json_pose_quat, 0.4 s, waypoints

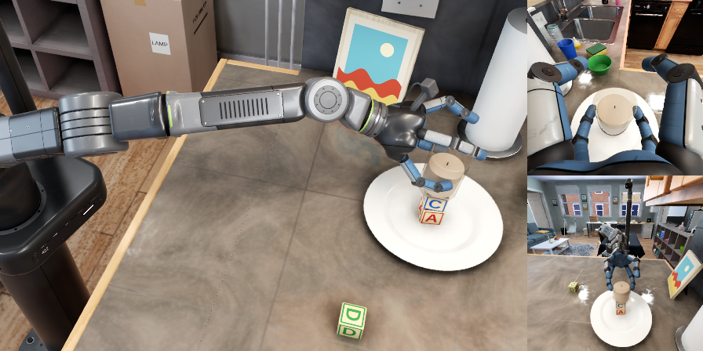R 816 375 182, 86 38 -35, 6 -75 -66, 102, tips 0 -60 146, 59 0 147, -4 58 146, -57 1 147. Camera 868 -344 824, -35 58 -74, 86 52 0
{"arm": {"position": [0.816, 0.375, 0.182], "rotation": [0.321, -0.808, 0.150, -0.471], "gripper": 0.102, "thumb": [0.000, -0.060, 0.146], "index": [0.059, 0.000, 0.147], "middle": [-0.004, 0.058, 0.146], "ring": [-0.057, 0.001, 0.147]}}

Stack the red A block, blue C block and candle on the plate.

{"arm": {"position": [0.818, 0.376, 0.190], "gripper": 0.082, "thumb": [0.000, -0.064, 0.147], "index": [0.064, 0.000, 0.147], "middle": [-0.029, 0.032, 0.139], "ring": [-0.033, 0.029, 0.139]}}
